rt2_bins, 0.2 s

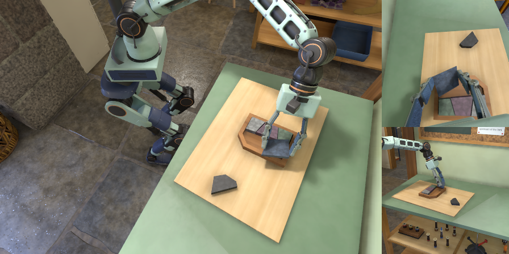R 526 -436 100, -15 -43 -89, -97 26 4, 70. Base. Camera 323 -768 731, -10 53 -85, 100 6 -7

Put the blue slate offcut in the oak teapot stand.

0 131 140 125 114 130 86 153 128 128 128
